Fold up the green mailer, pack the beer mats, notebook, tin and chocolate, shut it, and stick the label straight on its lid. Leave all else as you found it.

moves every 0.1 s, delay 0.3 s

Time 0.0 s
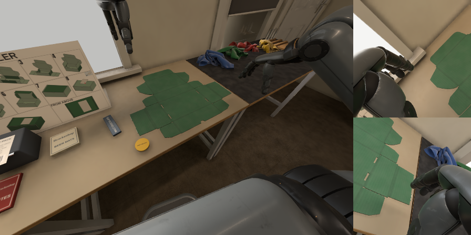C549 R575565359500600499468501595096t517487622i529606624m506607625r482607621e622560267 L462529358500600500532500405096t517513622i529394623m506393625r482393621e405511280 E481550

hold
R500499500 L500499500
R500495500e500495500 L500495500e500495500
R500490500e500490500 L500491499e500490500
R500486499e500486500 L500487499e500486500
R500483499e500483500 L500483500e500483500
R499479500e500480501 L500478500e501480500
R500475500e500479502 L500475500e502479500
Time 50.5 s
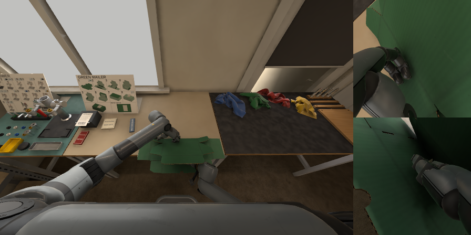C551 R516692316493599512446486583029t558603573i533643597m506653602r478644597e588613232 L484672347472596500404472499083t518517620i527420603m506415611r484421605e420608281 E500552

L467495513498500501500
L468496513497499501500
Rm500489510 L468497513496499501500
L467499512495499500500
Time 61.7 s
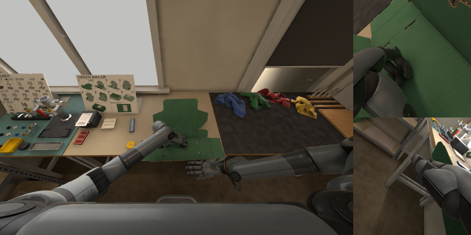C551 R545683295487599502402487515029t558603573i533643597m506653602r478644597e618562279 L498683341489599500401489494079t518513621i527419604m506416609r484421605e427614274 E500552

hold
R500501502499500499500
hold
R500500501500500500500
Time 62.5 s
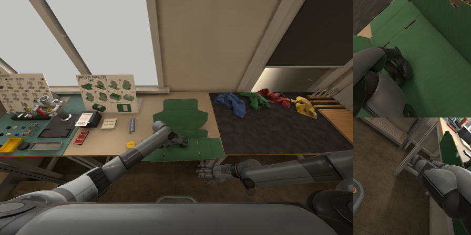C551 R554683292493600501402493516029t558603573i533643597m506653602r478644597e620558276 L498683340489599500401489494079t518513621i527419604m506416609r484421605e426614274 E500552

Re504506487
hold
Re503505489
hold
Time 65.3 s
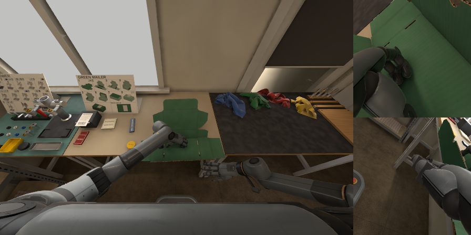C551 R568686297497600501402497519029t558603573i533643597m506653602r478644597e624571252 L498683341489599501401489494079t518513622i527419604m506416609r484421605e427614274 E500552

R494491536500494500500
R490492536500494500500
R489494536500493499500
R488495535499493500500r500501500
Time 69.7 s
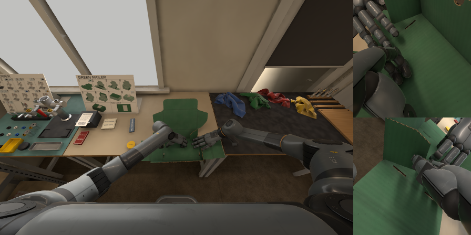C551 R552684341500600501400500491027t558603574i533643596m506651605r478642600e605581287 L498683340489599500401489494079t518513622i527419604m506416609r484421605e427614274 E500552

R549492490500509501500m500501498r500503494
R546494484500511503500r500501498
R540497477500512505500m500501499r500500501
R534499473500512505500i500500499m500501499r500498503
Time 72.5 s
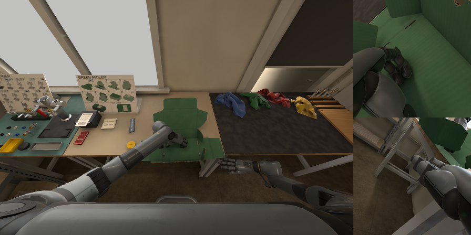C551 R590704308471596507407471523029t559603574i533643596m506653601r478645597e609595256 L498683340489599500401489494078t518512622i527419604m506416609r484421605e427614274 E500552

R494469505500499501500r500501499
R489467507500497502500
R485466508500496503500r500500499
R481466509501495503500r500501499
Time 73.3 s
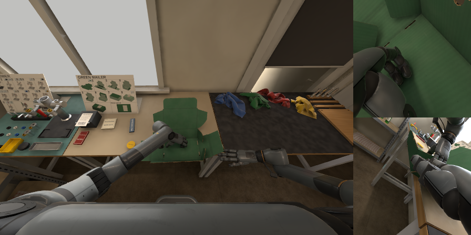C551 R581677312468595506407467515028t559603574i533643596m506652603r478646596e622575253 L498683340489599500401489494078t518512622i527419604m506416609r484421605e427614274 E500552

R470493499500497507500m500502497
R470495499501497507500
R485499498500499503500m500500501r500501499
R513503498499503495500
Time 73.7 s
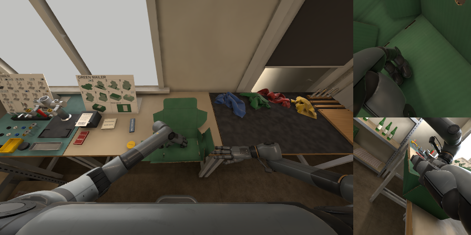C551 R568670312459591503409459508029t559603574i533643596m506653601r478643598e622575254 L498683340489599500401489494078t518512622i527419604m506416609r484421605e427614274 E500552

R532505496499505490500r500501499
R535505494499505489500
R529503489498506490500
R520500481498507491500r500500499
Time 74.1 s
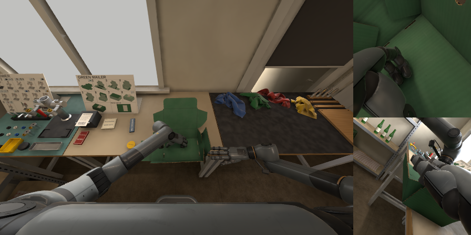C551 R573671310465594504407465511029t559603574i533643596m506653601r478645597e623572252 L498683340489599500401489494078t518512622i527419604m506416609r484421605e427614274 E500552

R515498477498508492500
R513497476498508492500e506470487
R510498481499506494500r500500501e503477490
Rr500500501e501490495 Le500499499
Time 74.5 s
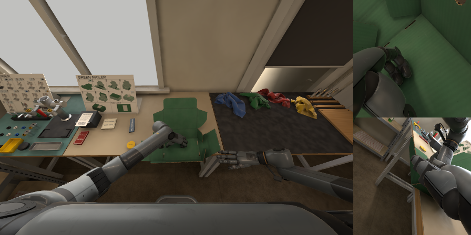C551 R582670302479598505405478523029t559603574i533643596m506653602r478644596e626562246 L498683341489599500401489494078t518512622i527419604m506416609r484421605e427613274 E500552

R501501500 Lt499508497
Lt500503499
Lt500498500
R500500501500500499500 Lt500492502
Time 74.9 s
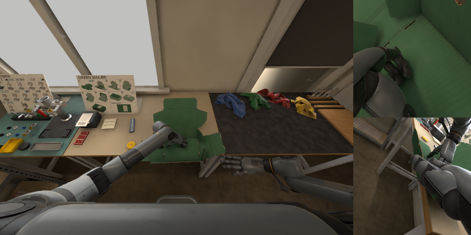C551 R584670298483598505405482526029t559603574i533643596m506653602r478645597e627556244 L498683341489599501401489494079t518514621i527419604m506417609r484421605e427614274 E500552

Ri500500501m500502498
Rt510493504i499496506m500499500
Rt522468519i498486514m500488510r501494506
R500501501t513438537i497472522m500474518r502486513
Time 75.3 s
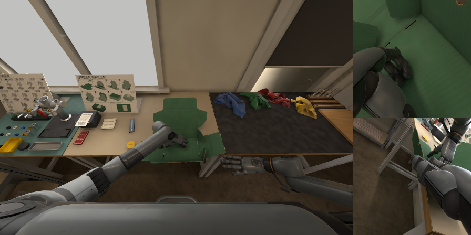C551 R584670298484599505405483526029t559603574i533643596m506653601r478644597e627556244 L498683340489599500401489494079t518513621i527419604m506417609r484421605e426614274 E500552

Rt480415545i497471520m500461519r503474519
Rt440415530i498481512m500470512r503471517
Rt449445513i499488506m500482505
Rt466469498m500492501r501488505
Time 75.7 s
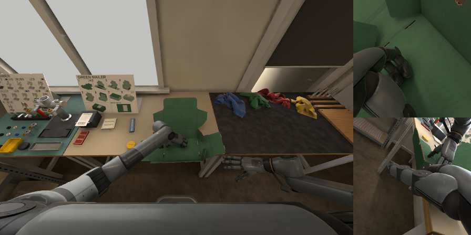C551 R584670298484599505405483526060t574546611i530618617m506627620r480630610e627556244 L498683340489599500401489494078t518512622i527419604m506416609r484421605e426613274 E500552

Rt487488496
R498498504499499500500t493494498 L496507497
R491486518499494497500r500499500 L490492496498499503500
R483473534499489494500 L483474494498497506500
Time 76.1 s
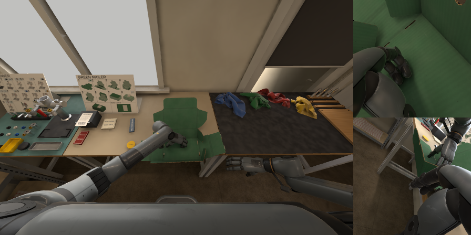C551 R584670298484599505405483526096t520489623i529607623m506608625r482608621e627556244 L498683340489599500401489494078t518512622i527419604m506416609r484421605e426613274 E500552

R479467540499486492500 L481460496499496507500t500509498
R478467538499486492500 L480459494499496507500t500509498
R505508489500504502500 L504511501500501498500
hold
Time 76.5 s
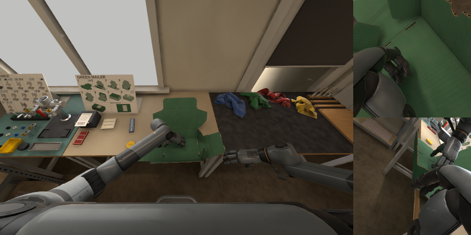C551 R577658311492600502401492510096t517487622i529606623m506607625r482607621e627553251 L491671337480598498403480491080t517513621i527419604m506415611r484421605e421612271 E500552

R511512484 L508511500
hold
L498501500
R495497506500498499500 L495496500500499500500
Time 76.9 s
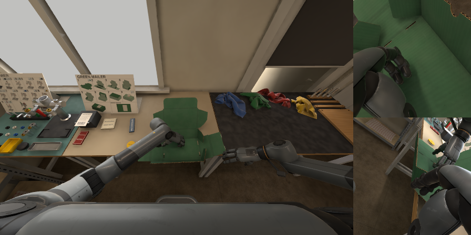C551 R579662307489599503402489516096t517487622i529606623m506607625r482607621e626553251 L493675339483598499402483492083t517517620i527419604m506415611r484421605e421613273 E500552

R487485519500493496500 L490479498500498503500
R480475531499489494500 L485465495499496505500
R473475534499489494500 L479465491499496505500
R466481531499492495500 L471473485500496503500
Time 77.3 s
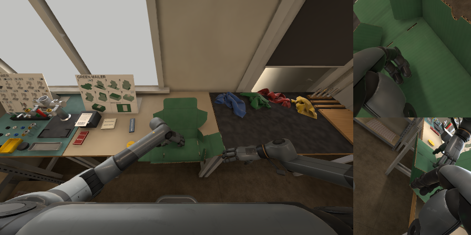C551 R576658312493600502401492509096t517487622i529606623m506607625r482607621e627553252 L491669337480598498403480490083t517517620i527419604m506415611r484421605e420612272 E500552

R457489525 L463482478500496499500
R451495520 L459489472500496496500e469495458
R448498517 L458492469500496495500e469492452
R449500517 L458494468500496495500e470487451
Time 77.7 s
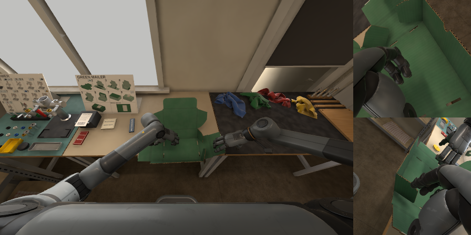C551 R563651323498600500400498499096t517487622i529606623m506607625r482607621e624556264 L479659331478598497404478484083t517517620i527419604m506415611r484421605e409610263 E500552

R452502515 L459499468501497495500
R454505512 L459505467501497494500
R456507508 L460511464501496494500
R458509505 L462515462501496494500
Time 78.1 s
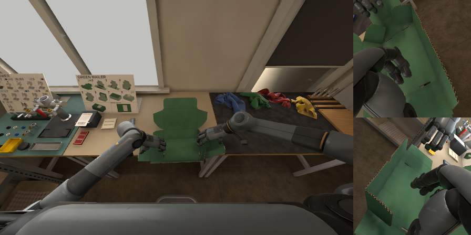C551 R541652331499600500400499499096t517487622i529606623m506607625r482607621e617564278 L462657318487599498403486479084t517517620i527419604m506415611r484421605e396605242 E500552

R460510504 L463517462501497494500e492473451
R464514504 L466516467501497494500e496476459
R476528503 L478511479
R487542501 L490505490500499499500
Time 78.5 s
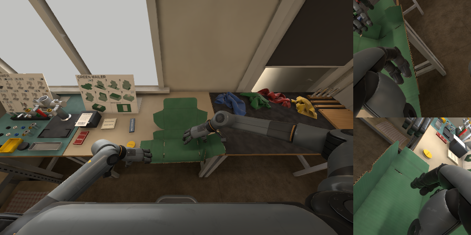C551 R522656334499600500400499499096t517487622i529606623m506607625r482607621e608571289 L445662302497600499404497473084t517517620i527419604m506415611r484421605e390593219 E500552

R495548501 L497502497
R499544501
R500530500
R500517499
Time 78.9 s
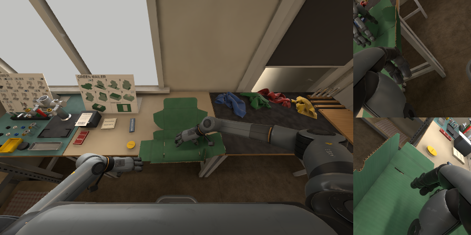C551 R515672335499600500400499499096t517487622i529606623m506607625r482607621e599582292 L439665295500600500404501471084t517517620i527419604m506415611r484421605e389588212 E500552

R500512499
R501510500
R500506500 L500500500
hold
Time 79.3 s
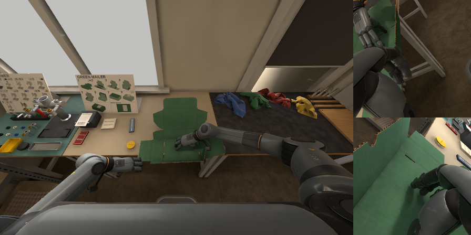C551 R515682335498600500400498499096t517486622i529606623m506607624r482607621e595588291 L439665296500600500404500471084t517517620i527419604m506415611r484421605e389588212 E500552

hold
Rt500502501
Lt509495502i500496502m500499501
Lt538472502i502478508m500487506r500494504
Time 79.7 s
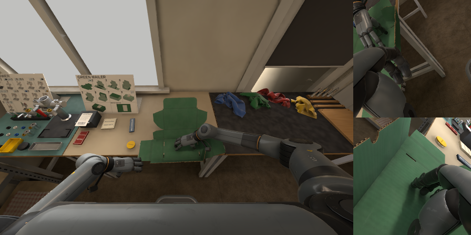C551 R514682335498600501400498499096t517486621i529606623m506607624r482607621e595589291 L439665296500600500404500471084t517517620i527419604m506415611r484421605e389588212 E500552

Rm500501501 Lt558440489i504455503m500462507r498475509
Rt501503501 Lt549415468i505452495m500443495r496455505
Lt509409454i504465487m500452487r495447490
Lt482435463i502482487m500475487
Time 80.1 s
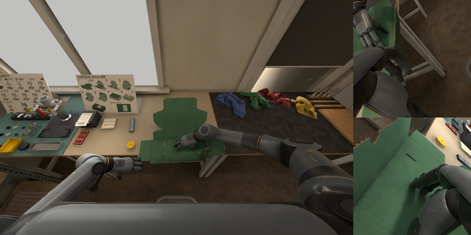C551 R514682335498600501400498499096t517486621i529606623m506607624r482607621e595589291 L439665296500600500404500471078t555492622i529395613m506399618r484412611e389588212 E500552

Li501492492m500491493r498482488
Rt500504501 Lm500494494r499493493
Lt493496499
Lr500500499
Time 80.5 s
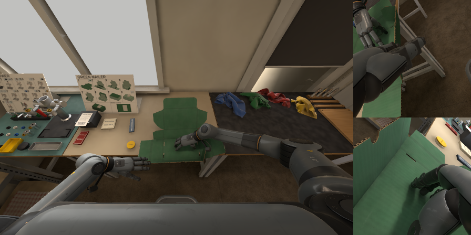C551 R514682335497600501400497499096t517486621i529606623m506607625r482607621e595589291 L439665296500600500404500471029t564400575i533359598m506351606r479359601e389588212 E500552

Rm500501501 Lt498499500r500501500
Lr500497496
Rt500504502
Rm500501500
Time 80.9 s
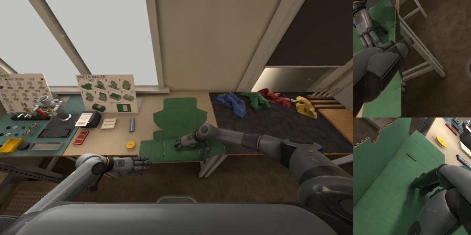C551 R514682335497600501400497499096t517486621i529606623m506607625r482607621e595589291 L439665296500600500404500471028t558397574i533358597m506347601r479360602e389588212 E500552

hold
Rt501505501
hold
Lr500501500
Lr500497496
Rt501505501
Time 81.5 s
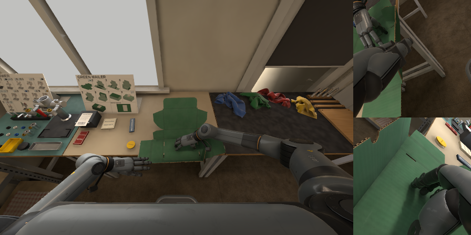C551 R514682335498600501400498499096t517487621i529606623m506607625r482607621e595589291 L439665296500600500404500471028t558397574i533358597m506347601r478359601e389588212 E500552

Rt501505501
Rt500506501
hold
Rt500504501m500499501
Rt500503500
hold
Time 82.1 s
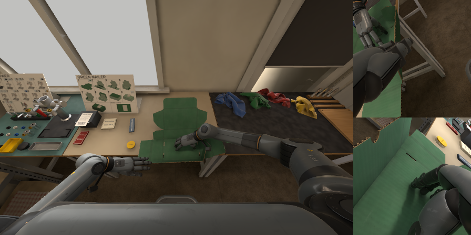C551 R514682335498600501400498499096t517488621i529606623m506608625r482607621e595589291 L439665296500600500404500471028t558397574i533358597m506347601r478359601e389588212 E500552

R500506500
hold
Rm500499500
Rm500498500
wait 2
Rm500498501
hold
L503509493
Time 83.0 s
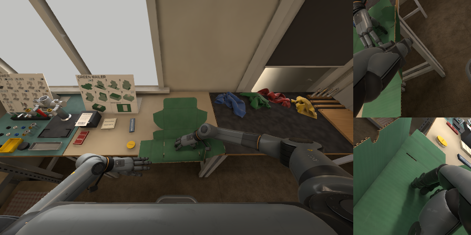C551 R515682335499600501400499499096t517488621i529606623m506608624r482607621e595589291 L439665296500600500404500471028t558397574i533358597m506347601r478359601e389588212 E500552

Rm500497501 L509525478
L513536476
Rm500497502 L512539489500501500500
L507532508
L503520524500502500500
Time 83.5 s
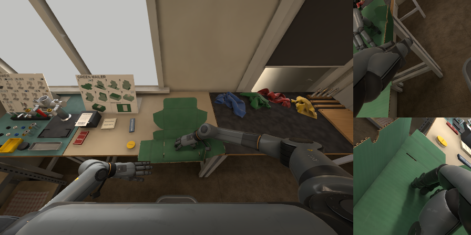C551 R515682335498600501400498499096t517488621i529606623m506608624r482607621e595589291 L442675289500600500404500471028t558397574i533358597m506347601r478359601e392590209 E500552

L501507533500503500500e503518528
L501496536500505500500e500514530
L503491536500506500500
L505491536500506500500r500496495
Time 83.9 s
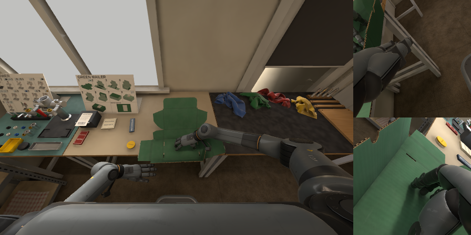C551 R514682335498600501400498499096t517489621i529606623m506607625r482607621e595589291 L444684298500600500403500475028t558397574i533358597m506347601r478359601e395598218 E500552

L507493537500506499500r500496494
Rm500497500 L508495537500507499500r499496493
L510497535500507500500r500500499
L516500532500506500500
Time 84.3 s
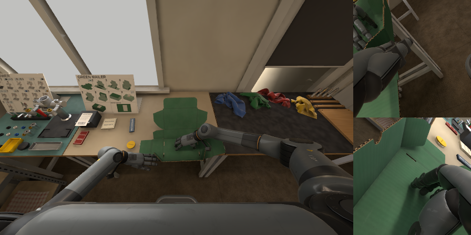C551 R514682335498600501400498499096t517489621i529606623m506607625r482607621e595589291 L446680312500600500401500484028t558397574i533358597m506347602r478359601e394602233 E500552

L521502528499505500500r500501500
L525503524500506500500r499495494
L525503516500506500500
L522503506500506500500
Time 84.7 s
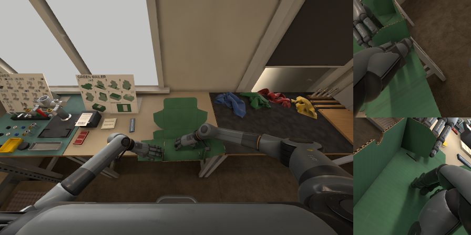C551 R515682335498600501400498499096t517489621i529606623m506607624r482607621e595589291 L453680325500600500400500494028t558397574i533358597m506348602r479361604e399606249 E500552

L518503499500505500500r500497496
L515502495500503500500r500501500
L510501496
L505501498r500497496
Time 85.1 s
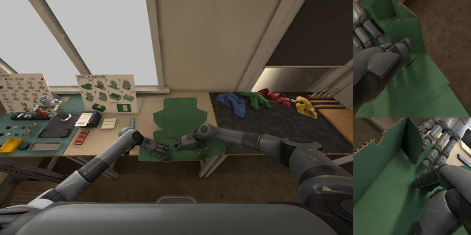C551 R514682335498600501400498499096t517489621i529606623m506607624r482607621e595589291 L463681329500600500400500503028t558397574i533358597m506347601r478358600e403609256 E500552

Rm500497502 L489499497500498500500
L466496494500493500500
L451494492500489500500i500499500e480489471
Rt499503501 L447494492500488500500
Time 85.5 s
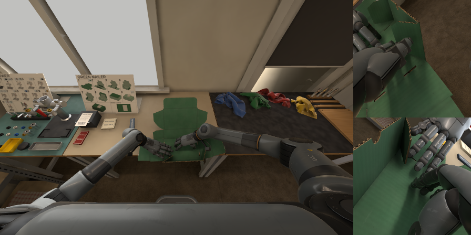C551 R514682335498600501400498499096t517489621i529606623m506607624r482607621e595589291 L463681327500600500400500503028t558397574i533358597m506347601r479360602e403609255 E500552

L451497497500485500500
L457501506500479500500
L466506520500478500500
Rm500498500 L477509536500481501500
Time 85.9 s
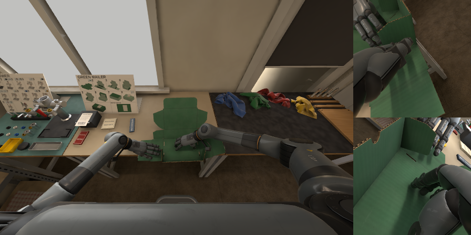C551 R514682335498600501400498499096t517488621i529606623m506606625r482607621e595589291 L440679325501600500402501479029t558397574i533357596m506347601r479359601e395604243 E500552

Rt500504501 L487509544500485501500
L493510543500490500500
L497511539500494500500
L500511536500496501500
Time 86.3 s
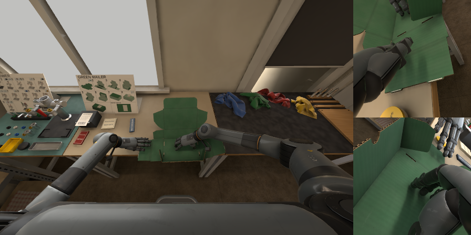C551 R514682335498600501400498499096t517488622i529606623m506607625r482607621e595589291 L431682337500600500410500456028t558397574i533357596m506347601r479359601e397605246 E500552

L512507525
Rm500498501 L530500508
L533492491501500500500
L520486477
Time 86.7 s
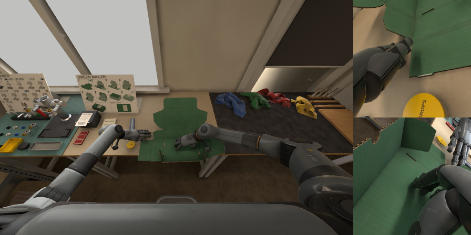C551 R514682335498600501400498499096t517489622i529606623m506607624r482607621e595589291 L432686351500600499414500450028t558397574i533357597m506347601r479359601e403608259 E500552

L511485472500504500500i500503503
L513487471500509500500
L518490472500512500500i500502501
L522494473499514500500i500499498
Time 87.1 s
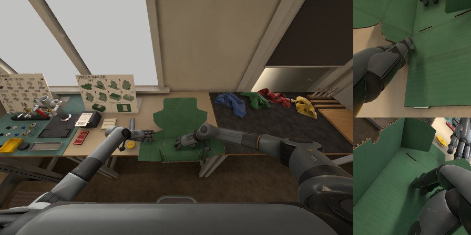C551 R514682336498600501400498499096t517489622i529606623m506607625r482607621e595589291 L443680342500600500412500453027t558397574i533359599m506347601r479359601e402608251 E500552

L524498485499517500500i500497496
L525500506499519499500i501496495
L525503513499519499500i500498498
L525507504500517500500
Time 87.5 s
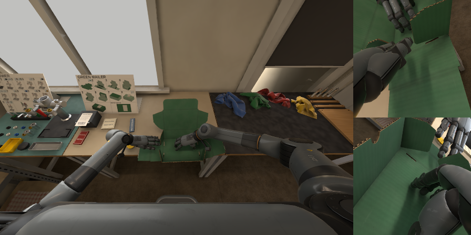C551 R514682336498600501400498499096t517489622i529606623m506607625r482607621e595589291 L451677333500600500404500471027t558397574i533359598m506347602r479359601e399607248 E500552

L520508500500513500500
L514505508500509500500r500496495
Rt499503500 L508503513499506500500
L503502509r500496494
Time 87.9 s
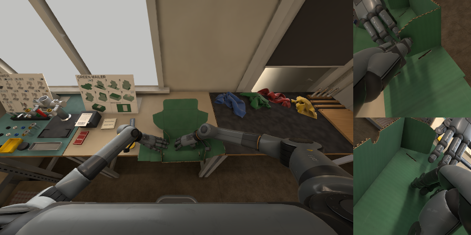C551 R514682335498600501400498499096t517489622i529606623m506607625r482607621e595589291 L461680335500600500400500496028t558397574i533357596m506347601r479359601e403608259 E500552

L488500500500499500500r500496494
L466497493500495500500r500496494
L452495485500491499500r500497494e478493469
L451496478500489498500r500500498
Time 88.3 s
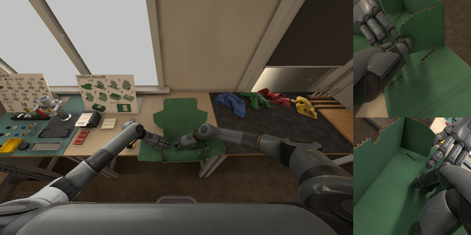C551 R514682335498600501400498499096t517489621i529606623m506608625r482607621e595588291 L459680337500600500400500499028t558397574i533357596m506347601r478357599e404608263 E500552

L457496472500488496500r500500499
Rm500497501 L465494468501487495500
L477486471501487495500r500500501
L492473480501489496500r500500501
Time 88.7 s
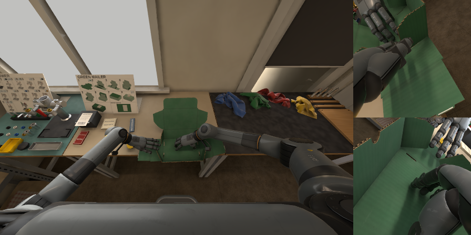C551 R515682335498600501400498499096t517489621i529606623m506607624r482607621e595589291 L441678329504600500401504485028t558397574i533357596m506347601r478356597e395604247 E500552

L502465486501490496500
L504464488501491496500
Rt500503501 L503472491500493497500
L502487497
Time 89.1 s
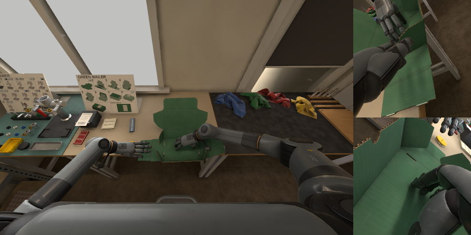C551 R515682335498600501400498499096t517489621i529606623m506607625r482607621e595589291 L436667319510599504406511468028t558397574i533357596m506347601r478356597e390597229 E500552

hold
hold
hold
hold
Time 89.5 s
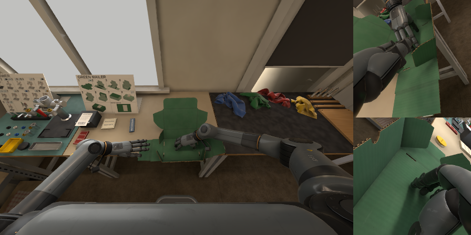C551 R514682335498600501400498499096t517489621i529606623m506607625r482607621e595589291 L437659316513599505408514462028t558397574i533357596m506347601r478356597e389594224 E500552

hold
L500500501
Lt505503501i500501501
Lt522521510i500504504m500503502r500501500
Lt527557529i499508508m500509505r500503502
Lt502593540i499509507m500514505r501509505
